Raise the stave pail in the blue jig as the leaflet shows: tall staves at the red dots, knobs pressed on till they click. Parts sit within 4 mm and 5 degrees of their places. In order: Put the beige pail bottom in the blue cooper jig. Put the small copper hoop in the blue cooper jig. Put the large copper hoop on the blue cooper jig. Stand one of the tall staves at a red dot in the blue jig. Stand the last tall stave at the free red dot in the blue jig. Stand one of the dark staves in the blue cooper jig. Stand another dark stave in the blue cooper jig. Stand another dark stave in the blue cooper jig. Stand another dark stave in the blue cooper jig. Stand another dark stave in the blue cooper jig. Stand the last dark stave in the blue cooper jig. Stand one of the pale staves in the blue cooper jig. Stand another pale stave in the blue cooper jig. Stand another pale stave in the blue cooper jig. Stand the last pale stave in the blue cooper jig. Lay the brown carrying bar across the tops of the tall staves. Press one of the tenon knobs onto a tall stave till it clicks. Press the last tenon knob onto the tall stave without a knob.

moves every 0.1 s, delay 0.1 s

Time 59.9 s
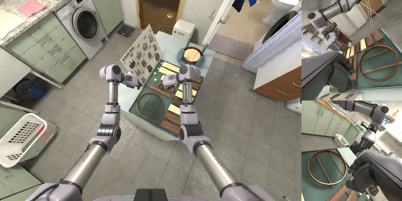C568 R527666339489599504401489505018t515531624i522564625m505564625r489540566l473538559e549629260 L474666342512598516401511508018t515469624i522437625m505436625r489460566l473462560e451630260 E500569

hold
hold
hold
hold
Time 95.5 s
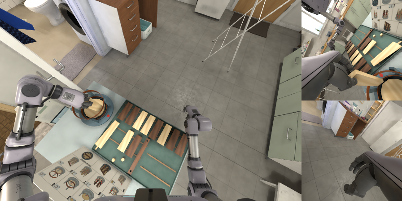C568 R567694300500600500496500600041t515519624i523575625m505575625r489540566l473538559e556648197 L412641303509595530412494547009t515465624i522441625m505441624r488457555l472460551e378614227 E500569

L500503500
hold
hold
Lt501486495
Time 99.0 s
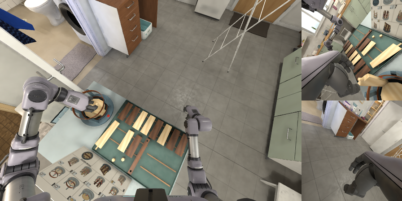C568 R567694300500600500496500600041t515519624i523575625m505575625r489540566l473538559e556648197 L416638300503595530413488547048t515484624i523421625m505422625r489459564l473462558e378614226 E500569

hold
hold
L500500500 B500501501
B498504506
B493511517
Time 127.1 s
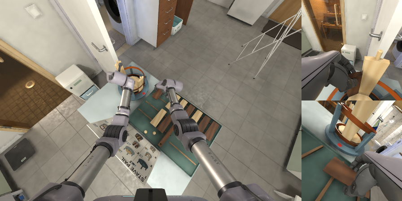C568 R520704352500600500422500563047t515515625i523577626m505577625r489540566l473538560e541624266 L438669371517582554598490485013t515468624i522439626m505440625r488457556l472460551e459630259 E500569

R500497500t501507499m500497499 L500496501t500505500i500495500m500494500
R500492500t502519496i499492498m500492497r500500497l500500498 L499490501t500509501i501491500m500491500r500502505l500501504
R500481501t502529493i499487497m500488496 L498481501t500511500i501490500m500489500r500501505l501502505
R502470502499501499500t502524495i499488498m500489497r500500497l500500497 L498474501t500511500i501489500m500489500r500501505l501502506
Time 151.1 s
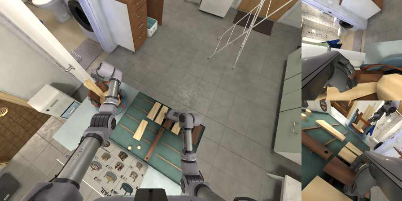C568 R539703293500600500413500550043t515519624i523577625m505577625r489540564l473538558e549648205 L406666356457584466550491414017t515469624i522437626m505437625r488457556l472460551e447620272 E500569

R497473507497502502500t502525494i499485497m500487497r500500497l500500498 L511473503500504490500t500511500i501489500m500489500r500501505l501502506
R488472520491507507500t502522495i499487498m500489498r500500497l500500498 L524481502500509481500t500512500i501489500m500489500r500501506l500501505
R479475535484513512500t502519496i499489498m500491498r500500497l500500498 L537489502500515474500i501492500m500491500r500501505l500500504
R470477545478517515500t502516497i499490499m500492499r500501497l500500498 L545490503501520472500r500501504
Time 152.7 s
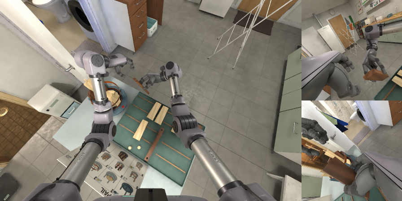C568 R486651339427526437451545575044t514518624i523576626m505576625r488543556l472540551e539619270 L470627346527596502428522434050t515486624i523421626m505420626r489460566l473462559e448629262 E500569

L509509495
hold
L501502500
hold
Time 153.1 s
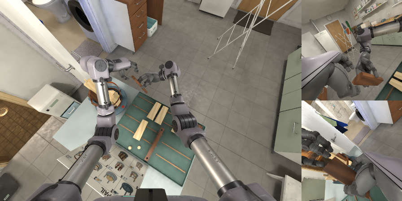C568 R485650339426524437452545575044t515517624i523576626m505576625r488543556l472540551e538619270 L473629344529596502426524437050t515486624i523421626m505420626r489460566l473462559e449630261 E500569

hold
L500503498t500498500i500502500m500502500
L500506497t500494500i499505500m500506500
L503509496t500491500i499509500m500509500
L505509497t500489500i499510500m500510500
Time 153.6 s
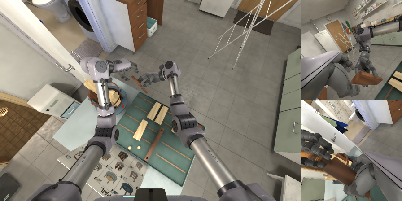C568 R485651339426524438452545575044t515517624i523576626m505576625r488543556l472540551e538619270 L473631343529596502426524437043t515482624i523424626m505424626r489460566l473462559e449631259 E500569

L505509498500499500500t500490500i499511500m500511500
L504507498t500490500i499511500m500511500
L503505499t500490500i499506499m500506499
L502503500t500497500i499506499m500506499
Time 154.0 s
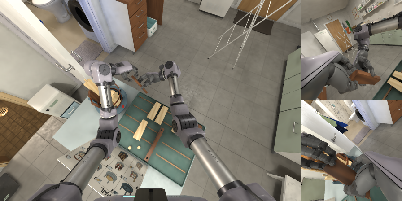C568 R485651339426524438452545575044t515517624i523576626m505576625r488543556l472540551e538619270 L475635342529596502427524436017t515470624i522438626m505438626r489460566l473462559e452633257 E500569

Lt500497500i500503500m500504500
Lt501495498i500503499m500503499
Lt502482493i499507497m500506496r500500498l500500498
Lt504472488i499512495m500511494r500500497
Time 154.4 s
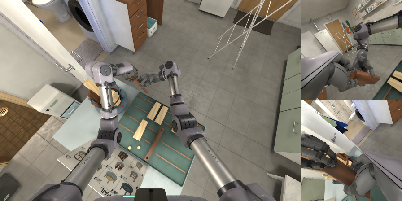C568 R485651339426524438452545575044t515517624i523576626m505576625r488543556l472540551e538619270 L476635342529596502427524436011t515467624i522440625m505441625r489460566l473462559e452633257 E500569

Rt501511498i500494499m500495499 Lt503476490m500511495l500500497
R500498500t500504500i500498500m500498500 L500498500t503475490i499514495m500512495r500500497
R500497500t500499500i500501500m500501500 L500496499m500512494r500500497l500500498
R500497500 Lt503476490i499513495l500500498
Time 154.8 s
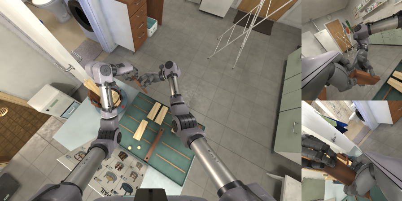C568 R485650339426524438452545575045t514516624i523577626m505576625r488543556l472540551e538619270 L476635342529596502427524436009t514465623i522441625m505441625r489460562l473462556e452632257 E500569

Ri500501500m500501500 L500499500t503478491i499512495m500511495r500499497l500500498
Rt500499500i500501500m500501500 Lt503480492i499511496m500510496l500499498
R502499502t500497500i500503500m500503500 Lt503481492r500499497l500499498
R511497509t501493500i501507500m500507500r500499503l500499502 Lt503481493m500509496l500499498
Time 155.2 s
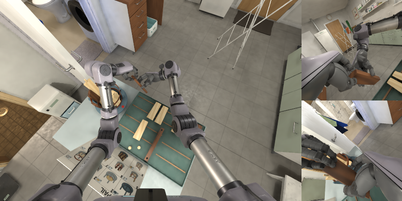C568 R485650339426524438452545575049t514515624i523579626m505578625r488543556l472540551e539619270 L476634342529596502427524436009t515465623i522441625m505441625r488459558l473462554e452632257 E500569

R521496515501500500500t501492500i501508500m500508500r500498506l500498505 L499500501t503482493i499510496r500499498l500499498
R534502511506502501500t500495500m500505500r500497507l501498506 L495499503500499502500
R543511502511503503500t500498500i500502500r500498506l500499505 L486499506500497506500r500499499l500499499
R549524484517504502500r500499504l500500504 L469499510501493513500
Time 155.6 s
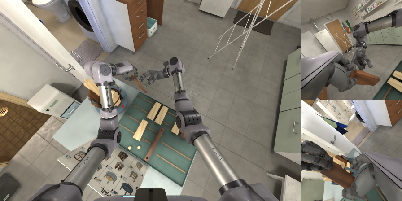C568 R495650343425527440452540578064t515508624i524587626m505586625r489540562l473538556e547620271 L474634343527596503427523436009t515465623i522440625m505441625r488458556l472460551e451632258 E500569

R552530470522505499500r500500503 L453497515502488519500
R550532458524504495500 L443493516502486522500
R549531454525503492500 L439491514502485524500
R547529454525501488500 L438490511502484524500
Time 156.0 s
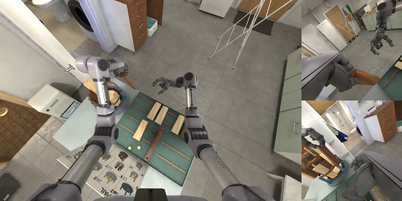C568 R516662331423547456458515590064t515507624i524586626m505586625r489540566l473538559e560639246 L453632349500600507435506424009t515465623i522440625m505441625r488457556l472460551e447628263 E500569

R547528453525499485500 L441493507501485523500
R546527453524497482500 L454504504500488518500
R546526453524494479500 L472516502500492512500
R545525453522491477500 L487527502500496507500
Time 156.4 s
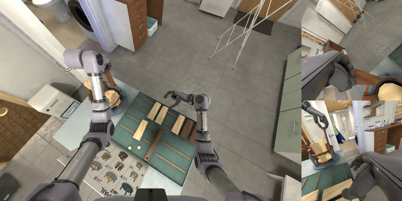C568 R537675313439576478458492590064t515507624i524586626m505586625r489540566l473538559e573646218 L430632352472596505451491413009t515465623i522440625m505441625r488457556l472460551e444627264 E500569

R544525453520487475500 L497533502501499503500
R542524453517483475500 L502536503
R542524449515479475500 L503537504501500500500
R539522448511476477500 L503535504502500499500
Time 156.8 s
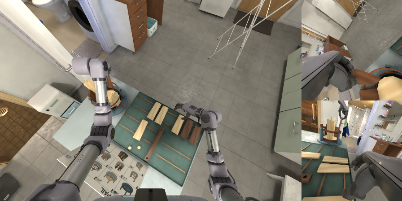C568 R556686294473596494436487576064t515507624i524586626m505586625r489540566l473538559e586643197 L429645353468595506453489412009t515465623i522440625m505441625r488457556l472460551e444631259 E500569

R533518451508475479500 L503532504503500499500
R522512465504481486500 L502523503
R511506480501489493500 L501512502
R504502493500495497500
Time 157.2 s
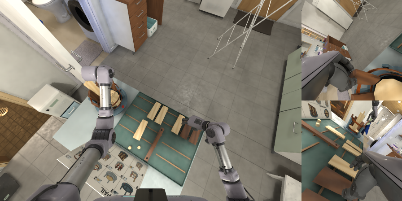C568 R569692276498600500415499552064t515507624i524586626m505586625r489540566l473538559e594637186 L430657354469595508453492412009t515465623i522440625m505441625r488457556l472460551e445633256 E500569

hold
Lt501482493i499511496m500510495
hold
Rt500502500m500498500 L500501500
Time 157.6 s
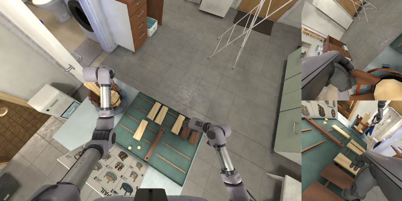C568 R570693275500600500413500550064t515507624i524586626m505586625r489540566l473538559e595636186 L430657354469595508453492412009t515465623i522440625m505441625r488457556l472460551e445634256 E500569

R499503500t500505500i500497500m500496500 L500504500500502499500
R500506499m500496500 L499507500500504499500
R500507499i500497500 L499508500
R500507499500499500500i500500499 L500508501
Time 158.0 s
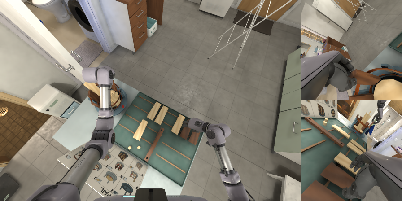C568 R570694275500600500414500550057t515511624i524584626m505582625r489540566l473538559e594637185 L430659355470595509450493414009t514465623i522441625m505441625r488457556l472460551e443634255 E500569

R500510499t500507499i500497499m500496499r500500499l500500499 L502507503
R499513500t500501500i500498500m500499500r500500501l500499500 L502505505
R499514500t500499500m500501500r500500501 L501505503
R500513500l500500501 L500507500
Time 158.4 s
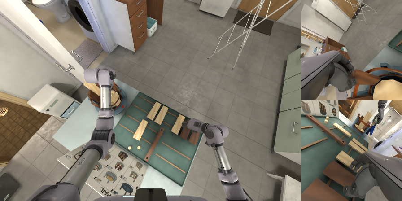C568 R569699275500600500413500549051t515515624i524582625m505580625r489540566l473537559e591639186 L430662356470595509450492414009t514465623i522441625m505441625r488457556l472460551e444634256 E500569

R500511500m500501500 L499509498499500500500
R500509500r500500499 L499511498499500501500
R500506500 L500512500498500501500
R501504500 L502514501498500501500
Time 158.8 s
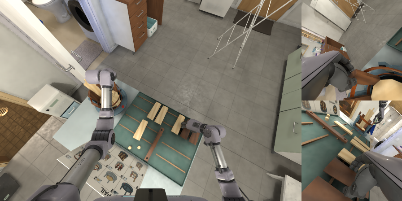C568 R569703275500600500413500549054t515513624i524581626m505582625r489540566l473538560e589640187 L430666355469595508450491414009t514465623i522441625m505441625r488457556l472460551e444634255 E500569

L501509502
hold
hold
hold
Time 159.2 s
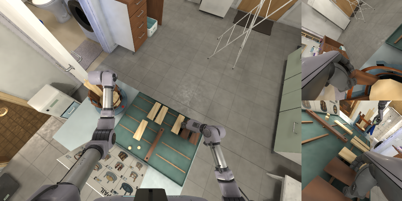C568 R570703275500600500413500549054t515513624i524581626m505581625r489540566l473538560e589639186 L430669356469595507450490414009t514465623i522441625m505441624r488457556l472460551e445634256 E500569

Rt500501500i500499500 L500500500t502484494i499509497m500509496
Rt500505500i500496500m500496500 Lt501493498i500504499m500504499
Ri500495500 L500499500t500501500i500499500m500499500
Rt500505500i500495500m500496500
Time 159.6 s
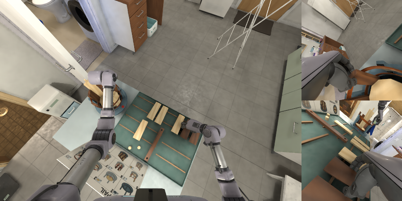C568 R570703275500600500413499549049t515515624i523579626m505580625r489540566l473538560e589639186 L430669356469595507450490414010t514466623i522440625m505441625r488457556l472460551e445634256 E500569

Rt500499500i500499500m500496501 L500500500i500499500
Rt501506499i500497499m500498500l500500499 Lt500500499i500499500m500499500
R500498500t501520496i499491498m500493498r500500498l500500498 L500496500t500502500i500498500m500498500
R499492500t503532492i499485497m500488496r500500497l500500497 L500490501t500507500i501494500m500493500r500501502l500501502
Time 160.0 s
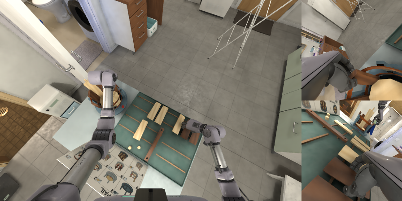C568 R570704275500600500413500549045t515516624i523577625m505577625r489540566l473538559e589640187 L430669356469595506450489414014t514467623i522438625m505439625r488457556l472460551e445634256 E500569

R498481501i499485497m500487496r500500497 L501481502t500510501i501491500m500491500r500501505l500501504
R495472503498500501500t503528493i499484497m500486496r500500497l500500498 L504475502499500499500t501512501i501488500m500489500r500501505l501502505
R483468508492503505500t502525494i499485498m500487497r500500497l500500498 L511477500498500495500t501512500i501488500m500489500r500501505l500502505
R468467514486508510500t502522495i499487498m500489497r500500497l500500498 L519482497497500490500t500509500m500491500r500501505l500501504
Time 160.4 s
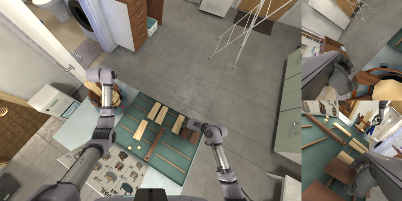C568 R568695275499600498413500550042t515519624i523576625m505576625r489540562l473538556e590639188 L431661356470595506450489414036t515478624i523427625m505428625r488458561l473462556e445632258 E500569

R458470520479514514500t502520496i499489499m500491498r500501497l500500498 L528488493495501484500r500501505l500500503
R456475522474517516500t502517497i499491499m500493498r500501497l500501498 L535492489493502480500i500498500
R457477526472518516500t502514498i499492499m500494499l500501498 L540493486491502478500
R458477528471518516500t502513498i499493499r500501498l500501498 L540492484490503478500
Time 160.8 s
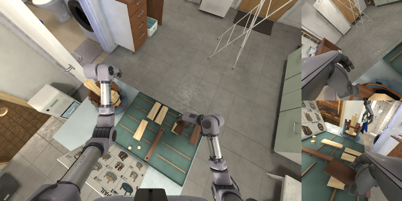C568 R550683282476592470425502566043t514518624i523576626m505576625r488541558l473538554e577646205 L445656352493600499447495416049t515485624i523421625m505421625r489460566l473462559e446632259 E500569

R457478531470518515500t502512498m500495499l500501498 L539490482490504478500
R456479534468516515500t502511498r500501499 L539487480489505479500
R453480538467514514500t501512498r500501499l500501499 L537485478489506481500
R452481541468512513500t501513498 L534483478489507482500
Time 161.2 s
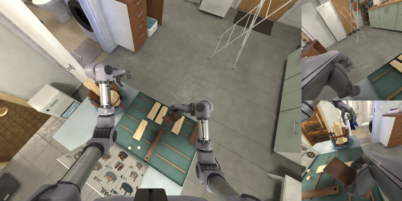C568 R531673295448564443440521578044t515518624i523576626m505576625r488542556l472539551e564646227 L463651344521596484441500419050t515486624i523421625m505421625r489460566l473462559e447632259 E500569

R449484542468510512500t501515498i499492499m500494499 L532482475489508483500
R446489541469508511500t501516497m500493498 L529482475489508484500
R444495537471506508500 L526489476490508487500
R446500531474504506500t502515497 L521497479493506491500
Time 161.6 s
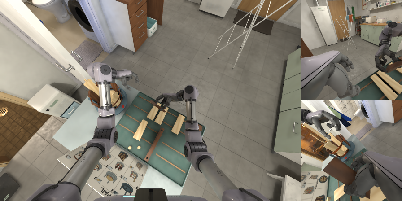C568 R508666312432522430444546569043t515518624i523577626m505576625r488543556l472540551e550637250 L476643333539586467432502426050t515486624i523421625m505421625r489460566l473462559e448633257 E500569

R462503518483502503500 L515505485496503495500
R479503509491502501500 L510511490
R492503502 L506509494499501499500
L503505497
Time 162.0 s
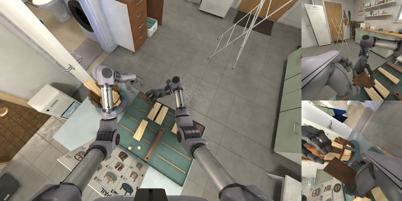C568 R494665319430503429443558558043t515518624i523577626m505576625r488543556l472540551e545630259 L482646327543582461430503429050t515486624i523421625m505421625r489460566l473462559e450635254 E500569

hold
hold
hold
hold
L500502499500499499500t500498500i500501500m500501500
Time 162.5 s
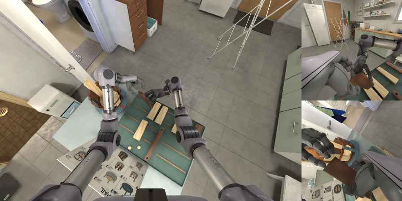C568 R494666318429504429444558559043t515518624i523577626m505576625r488543556l472540551e545631258 L482646327543581461429503430050t515486624i523421625m505421625r489460566l473462559e450635254 E500569

L501504497501498499500t500494500i500505500m500505500
L503507495t500491500i499508500m500508500
R500500500 L505509495t500489500i499510500m500510500
L505509496t500490500i499511500m500511500
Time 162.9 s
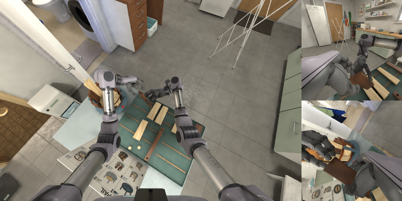C568 R494666318429504429444558559043t515518624i523577626m505576625r488543556l472540551e545631258 L483648325544581462430504428037t515479624i523427625m505427625r489460566l473462559e451636251 E500569

L504507497t500490500i499511500m500511500
L503504498t500491500i499510500m500510500
L502503499t501497499i500501499m500502499
Lt502487496i499507498m500507497r500500498l500500498
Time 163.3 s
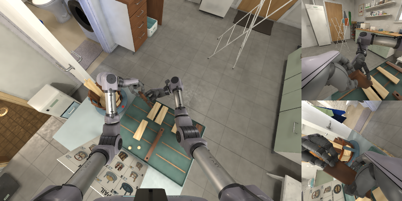C568 R494666319429504429444558559043t515518624i523577626m505576625r488543556l472540551e545631258 L485651324544581462430504428013t515467624i522439625m505439625r489460566l473462559e453637250 E500569

Lt503476491i499512496m500511495r500500497
Lt503471487i499516494m500515493l500500497
Lr500500497
Lt504472487i499515494m500515493r500500497l500500498 B500499499
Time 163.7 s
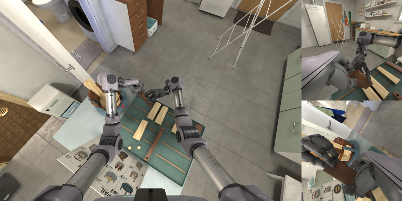C568 R494666318429504429444558559043t515518624i523577626m505576625r488543556l472540551e545631258 L485651324544581462430504428009t515464623i522440625m505440624r489460563l473462556e453637250 E500569

Ll500500498 B503492489
Lt504474489m500514494r500500497l500500498 B508478472
R504500502500500500500 L504500500500500499500t503475489i499514495l500499498 B513465455
Lt503477490i499513495m500513494r500499497l500499498 B515459447
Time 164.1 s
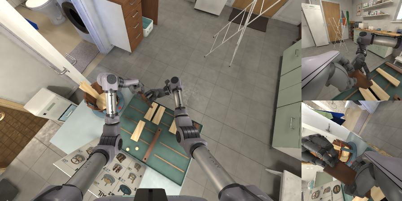C568 R493666318429503429444558559043t515518624i523576626m505576625r488543556l472540551e545631259 L485651324544581462431504428009t515464623i522440625m505441625r489460559l473462554e453637250 E500569

L503500500t503478491i499512496m500512495l500499498 B514463451
Lt503479492m500511495r500499498l500499498 B510473465
Lt503480492i499511496r500499498
Lt503481492m500510495r500499499l500499499
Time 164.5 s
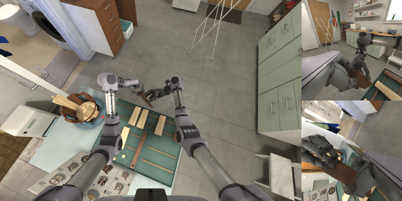C568 R494666319429504429444558559043t515518624i523576626m505576625r488543556l472540551e544631258 L486651324545581462430505428009t515465623i522440625m505441625r488458556l472461551e452637249 E500569

Lt502482493i499510496m500510496r500499499
hold
Lt502481493
hold
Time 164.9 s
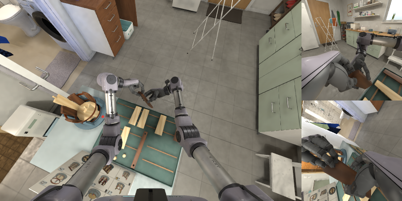C568 R494666319429503429444558559043t515518624i523576626m505576625r488543556l472540551e545631259 L485651324545581462431505428009t515465623i522441625m505441625r488457556l472460551e452637249 E500569

hold
R500498500t501511499i500494499m500495499 L500498500
R500496500t500503500i500498500m500499500 L500496500
R500497500t500499500i500501500m500501500 L500497500t503480492i499510496
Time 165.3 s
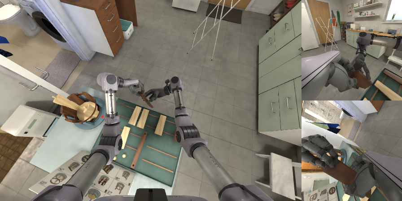C568 R494665319429503429444558559044t514517624i523576626m505576625r488543556l472540551e545631258 L485650324545581462430505428009t515465623i522441625m505441625r488457556l472460551e452637250 E500569

hold
Ri500501500m500501500
R502500502t500499500i500501500m500501500
R506500506t500497500i500503500m500503500
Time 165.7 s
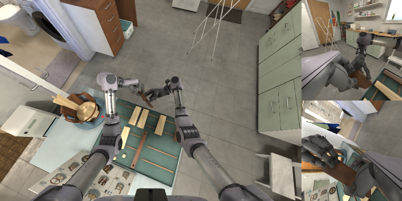C568 R494665319429503429444558559047t514516624i523578626m505578625r488543556l472540551e545631258 L485650324545581462430505428009t515465623i522441625m505441625r488457556l472460551e452637250 E500569

R511500511t500492500i501507500m500507500r500499503l500499503 L500499500
R519501515503500500500t501490500i501507500m500508500r500498506l501498505 L501497496502503499500
R526504514506499499500t501494500m500505500r500498508l501498506 L501493492505507499500t502479492i499511496m500511495
R531512502514498497500r500499506l500499505 L492484488512514498500
